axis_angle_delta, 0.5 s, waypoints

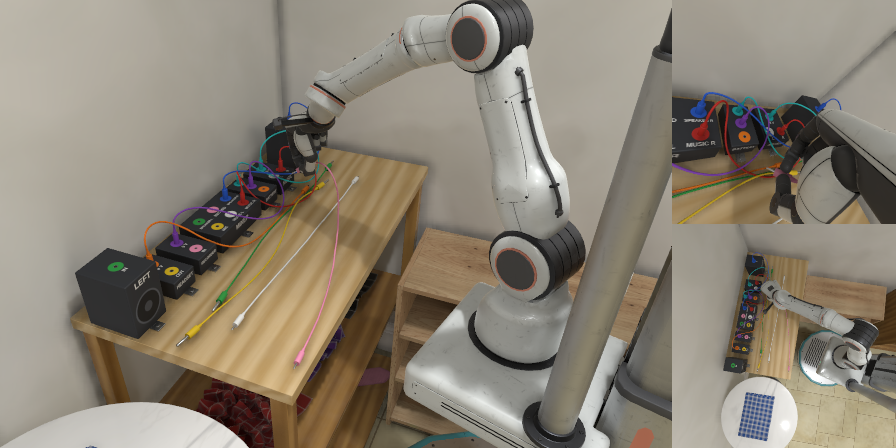R 702 -169 966, 4 -6 -100, 86 -51 6, 0, tips 24 53 154, 26 78 156, 9 64 89, -14 61 79, -31 59 72. Base. Camera -112 773 1620, 50 -67 -55, -80 -60 1

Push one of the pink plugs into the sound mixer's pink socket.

position: 4.5 4.9 1.7; rotation: -0.42 -0.19 0.89 35.6; thumb: 0.3 1.8 -0.9; index: 0.3 -1.7 -1.0; middle: 0.0 0.0 0.0; ring: 0.0 0.0 0.0; little: 0.1 0.0 0.1
base: 0.0 0.0 0.0
